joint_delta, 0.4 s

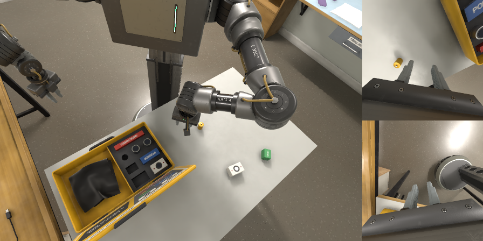R joints 95 71 -123 132 -67 -17 71, 319 -421 149, 0 0 -100, -97 25 0, 24. L joints 85 24 -116 129 -68 -15 7, 330 170 125, -10 -3 -99, -10 -99 4, 46. Torso joints 845. Camera 720 153 875, -48 0 -88, -15 98 9

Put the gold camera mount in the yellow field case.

R499499500498501500499500 L474633451527516543430500
